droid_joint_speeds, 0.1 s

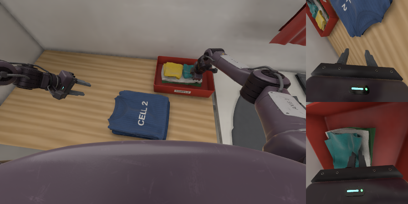R joints 66 25 -87 37 -48 -12 14, 687 -289 65, 35 -4 -94, -93 11 -35, 9. L joints 96 92 -108 113 -51 11 -28, 453 338 249, 34 -41 -85, -54 65 -53, 50. Torso joints 874. Base. Head 0 62. Camera 121 1 746, 47 0 -88, 0 -100 0

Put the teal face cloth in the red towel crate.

[0.00, 0.02, 0.00, 0.02, 0.00, 0.00, 0.00, 0.96, 0.00, 0.00, 0.00, 0.01, 0.00, 0.00, 0.00, 0.55, 0.000, 0.000, 0.000, 0.00, 0.00, 0.00]
